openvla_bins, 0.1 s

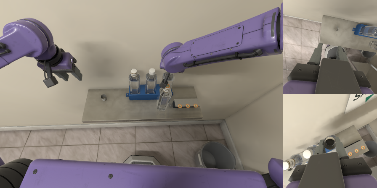R 141 -124 606, 17 -6 98, 96 23 -15, 33. L -275 -70 515, 0 34 94, 100 -3 2, 44. Base. Head 3 59. Camera 704, 0 -52 -85

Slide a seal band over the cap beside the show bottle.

128 128 129 112 124 130 83 128 128 128 128 128 128 121 128 128 128 128 128
